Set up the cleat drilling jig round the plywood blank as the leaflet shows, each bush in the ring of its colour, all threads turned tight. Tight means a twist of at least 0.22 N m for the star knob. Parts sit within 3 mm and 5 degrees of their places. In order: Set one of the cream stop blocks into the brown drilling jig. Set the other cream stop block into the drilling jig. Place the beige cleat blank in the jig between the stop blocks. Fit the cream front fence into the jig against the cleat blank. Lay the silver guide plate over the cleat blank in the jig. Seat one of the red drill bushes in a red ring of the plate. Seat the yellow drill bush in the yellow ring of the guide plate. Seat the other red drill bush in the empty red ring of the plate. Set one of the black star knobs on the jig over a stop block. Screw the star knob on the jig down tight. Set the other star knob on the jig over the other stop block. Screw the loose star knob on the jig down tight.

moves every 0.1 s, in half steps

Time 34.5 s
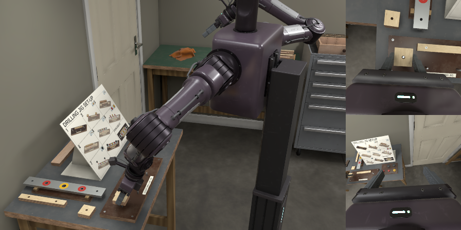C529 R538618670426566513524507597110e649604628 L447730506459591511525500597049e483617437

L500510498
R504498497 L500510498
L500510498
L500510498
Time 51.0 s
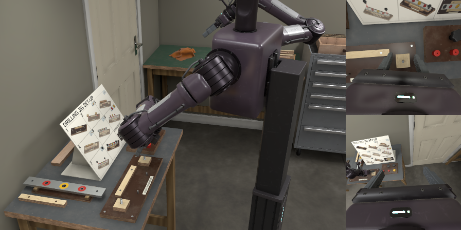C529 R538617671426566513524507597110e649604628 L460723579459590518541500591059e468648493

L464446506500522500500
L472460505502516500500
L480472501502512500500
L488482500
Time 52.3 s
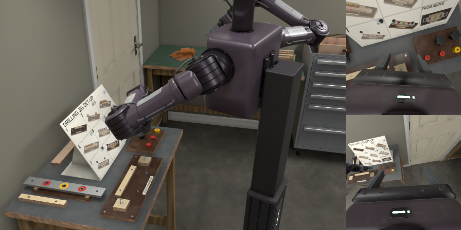C529 R544617672427566519531507595110e650604622 L452714588463589526558500581070e457641495

B523519441
B527522434
B529523430
B529523428
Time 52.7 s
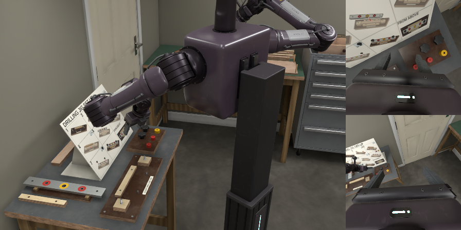C529 R556617672433566534550507586110e651604603 L450714609469589533573500568070e436641516

B527522430
B525521435
B522518444
B518515455
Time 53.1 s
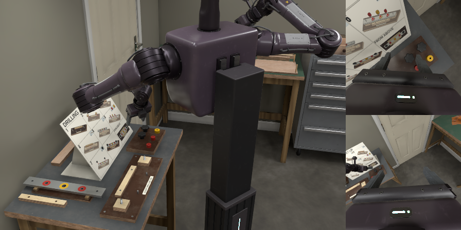C529 R567617670439566545564507576110e648604583 L452714627475589538584500554070e421641541

B512511468
B507506483
hold
hold
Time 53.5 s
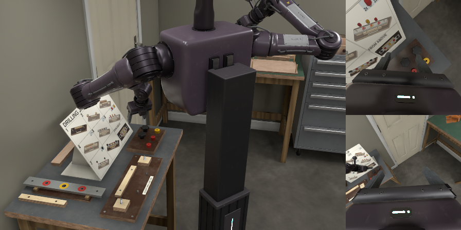C529 R571617669442566548569507572110e646604577 L453714633478589539587500549070e417641549

hold
hold
hold
hold
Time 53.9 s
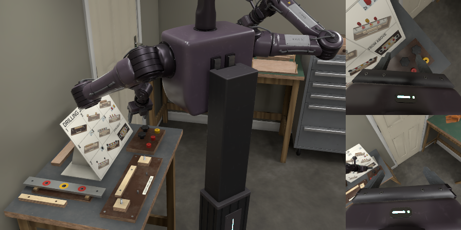C529 R572617669442566548569507572110e646604577 L453714633478589539587500549070e417641549

hold
hold
hold
L490480491500504500500
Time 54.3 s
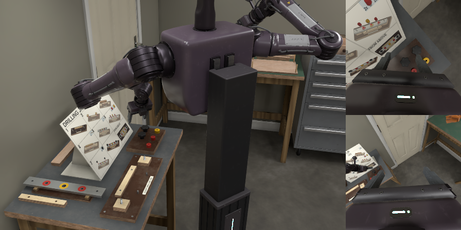C529 R571618669442566548569507572110e646604577 L453714633478589539587500549070e417641549

L477462483500508500500
L464446478500512500500
L455436473500516500500
L448428468498518498500
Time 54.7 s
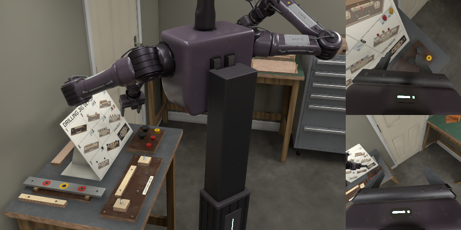C529 R571618669442566548569507572110e646604577 L445702628482589541592500539070e410635542

L444424467498518498500
L444424467498520500500
L444424467498520500500
L440424465500520500500
